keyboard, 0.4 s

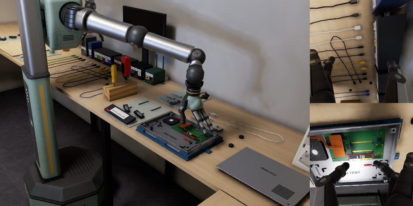R 172 678 1242, -2 100 0, 67 1 -74, 59, tips 0 -39 145, 23 102 129, 0 38 146, -23 103 129. L -430 567 2256, 0 100 0, 87 0 50, 126, tips 0 76 145, 23 -101 131, 0 -74 147, -23 -101 131. Base. Camera 1532, 1 42 91, 100 -2 0

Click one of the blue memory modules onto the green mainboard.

R> a3 w12 q6 L> x5 thumb 0 -7 0 index 0 -1 -1 middle 0 7 0 ring 0 -1 -1
